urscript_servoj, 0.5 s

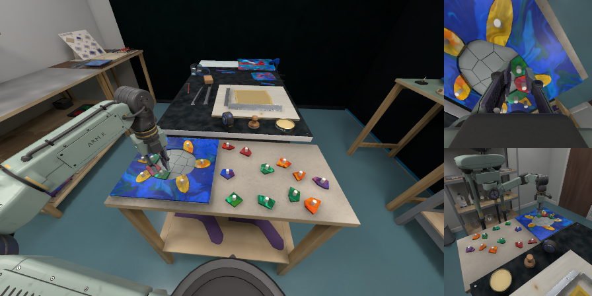R joints -91 101 78 109 -105 -98 112, 598 259 66, 0 0 -100, -73 68 0, 27. Torso joints 618. Base. Camera 239 7 494, 74 6 -67, 9 -100 0
servoj([-1.5912, 1.7664, 1.3527, 1.9091, -1.8330, -1.7053, 1.9596])
rq_move(198)
set_torso([0.618])
set_base([0.000, 0.000, 0.0000])

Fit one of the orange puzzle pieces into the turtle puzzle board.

servoj([-1.4882, 1.7785, 1.2787, 2.1285, -1.9034, -1.6996, 2.0035])
set_torso([0.619])
set_base([0.000, 0.000, -0.0001])
